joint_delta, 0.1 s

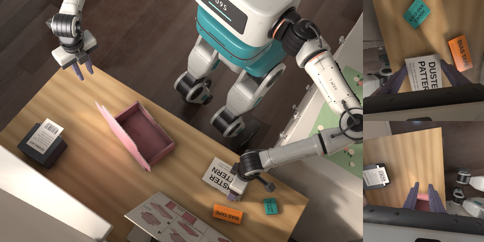R joints 100 29 -90 69 -84 97 -47, 566 -199 219, 0 -1 -100, -100 5 0, 28. L joints 100 72 -124 104 -93 66 -42, 403 403 17, 0 0 -100, 96 26 0, 99. Torso joints 329. Base. Camera 786 477 1338, -28 -27 -92, -73 68 2

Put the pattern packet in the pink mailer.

L503502502503501505500497 B500500500
